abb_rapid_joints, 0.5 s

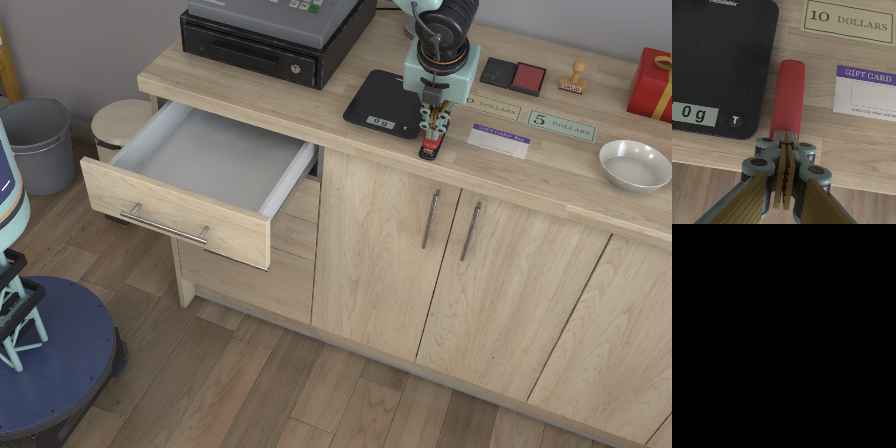R joints -21 55 80 31 42 87, 887 452 975, 0 36 -93, 100 3 1, 0. Torso joints 221. Camera 1061 -704 1844, -21 67 -71, 93 37 7
MoveAbsJ [-21.0,54.7,80.1,30.5,41.7,87.0], vmax, fine, tool0;
g_MoveTo 0.0;
Set_torso [220.9];

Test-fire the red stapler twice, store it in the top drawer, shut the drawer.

MoveAbsJ [-21.2,54.1,80.1,30.8,42.1,87.2], vmax, fine, tool0;
g_MoveTo 40.0;
Set_torso [219.9];
